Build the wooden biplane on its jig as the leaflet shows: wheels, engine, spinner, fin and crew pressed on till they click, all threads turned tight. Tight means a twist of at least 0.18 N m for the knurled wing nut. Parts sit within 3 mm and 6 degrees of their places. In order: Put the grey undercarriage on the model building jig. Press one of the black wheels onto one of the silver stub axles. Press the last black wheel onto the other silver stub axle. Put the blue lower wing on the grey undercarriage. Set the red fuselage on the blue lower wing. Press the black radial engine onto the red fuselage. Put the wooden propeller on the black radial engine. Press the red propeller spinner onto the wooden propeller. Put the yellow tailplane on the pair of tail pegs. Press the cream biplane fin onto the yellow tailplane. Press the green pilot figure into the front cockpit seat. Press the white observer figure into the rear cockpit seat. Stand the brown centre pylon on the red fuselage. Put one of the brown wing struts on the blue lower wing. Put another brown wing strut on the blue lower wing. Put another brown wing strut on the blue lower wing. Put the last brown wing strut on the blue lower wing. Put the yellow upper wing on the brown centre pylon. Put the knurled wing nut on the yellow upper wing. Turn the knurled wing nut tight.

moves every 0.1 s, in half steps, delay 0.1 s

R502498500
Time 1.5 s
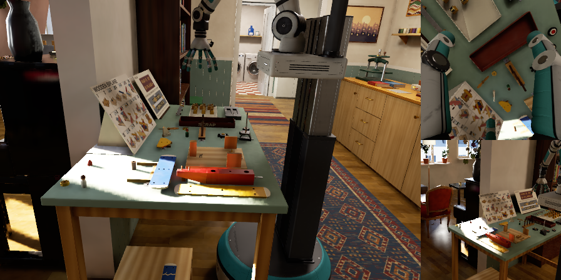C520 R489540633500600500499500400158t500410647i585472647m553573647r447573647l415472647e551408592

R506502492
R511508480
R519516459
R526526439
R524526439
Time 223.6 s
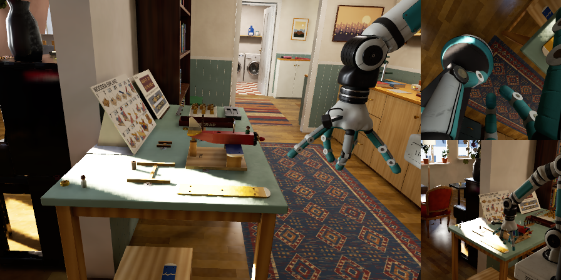C520 R580570409499600503527498596028t500478646i613463629m513518647r487517646l387463629e659443407

B501503500
B505503500
B511506500
B517510500
B523513500
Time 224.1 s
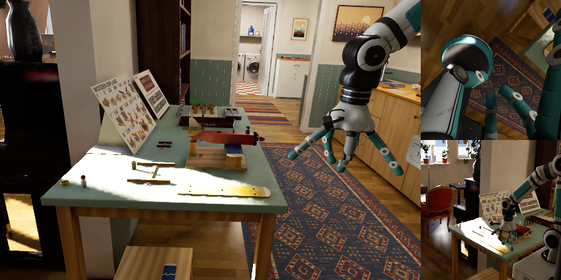C520 R578570406499600502527498596028t500478646i613463629m513518647r487517646l387463629e657443404

B529516500
B534519499
B538522499
B542524500
B546526500
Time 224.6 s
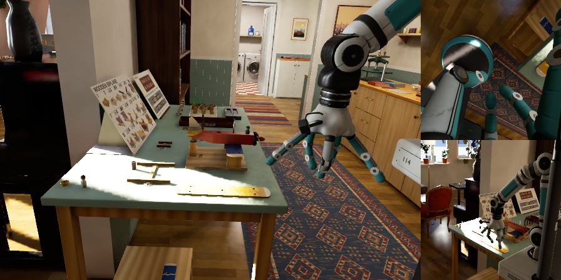C520 R562570397499600502527498596028t500478646i613463629m513518647r487517646l387463629e641443395

B549528499
B552530499
B555531499
B557532499
B558533499
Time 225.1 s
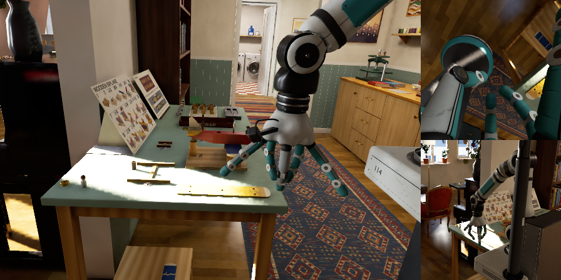C520 R534570381499600503527498596028t500478646i613463629m513518647r487517646l387463629e613443379

B559534500
B560534500
B560533499
B558533499
B557532499
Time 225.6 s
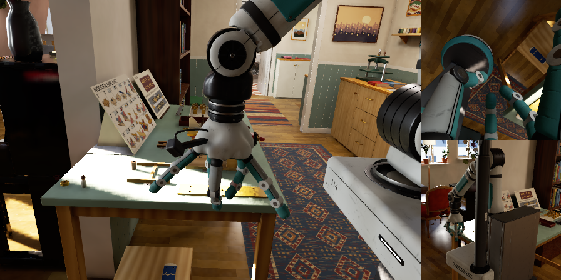C520 R502570363499600503528498596028t500478646i613463629m513518647r487517646l387463629e581443361

B555531499
B552530500
B549528500
B546526499
B542524499
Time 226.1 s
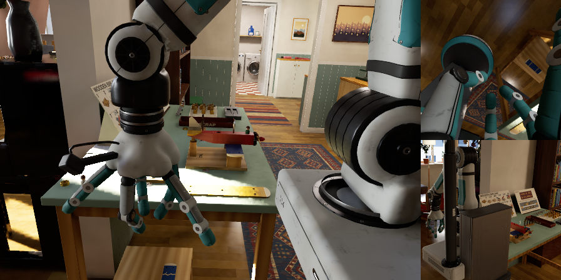C520 R472570347500600503528498596028t500478646i613463629m513518647r487517646l387463629e551443344

B538521500
B533518500
B528516499
B523513499
B517510500
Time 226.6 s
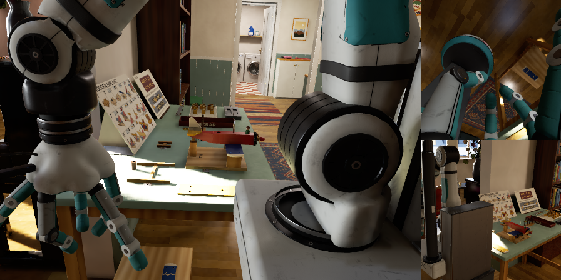C520 R452570336500600503528498596028t500478646i613463629m513518647r487517646l387463629e532443333

B511507500
B506503500
hold
hold
hold
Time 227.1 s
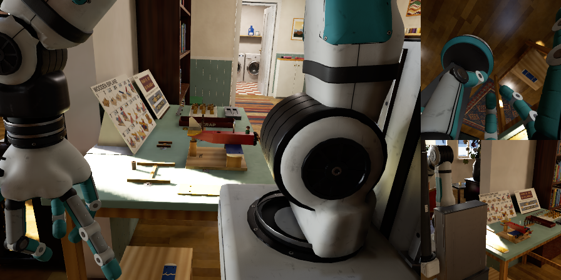C520 R447570333499600503528498596028t500478646i613463629m513518647r487517646l387463629e526443330

hold
R494502518
R489506540
R478512573
R469518599
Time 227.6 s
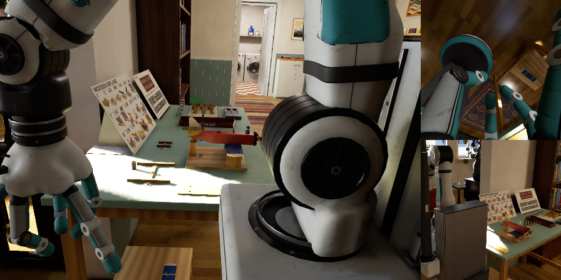C520 R446571337499600502528498596028t500478646i613463629m513518647r487517646l387463629e524443330

R461520615
R459522621500500500500
R459522623
R461522623
R461522621
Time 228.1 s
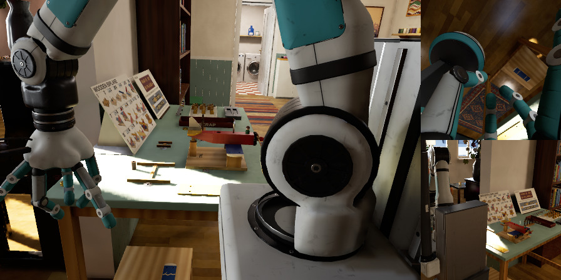C520 R435577367500600501528499596028t500478646i613463629m513518647r487517646l387463629e507447339

R461522621500498502500
R459520621
R459520623
R461522621502500500500
R461522621
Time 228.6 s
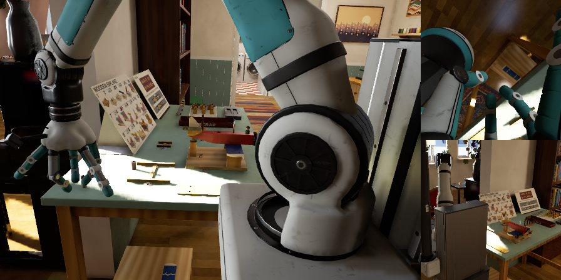C520 R423583400500600500527500596028t500478646i613463629m513518647r487517646l387463629e491457356

R459520619
R459520619
R461520619500500502500
R463522615
R469522597
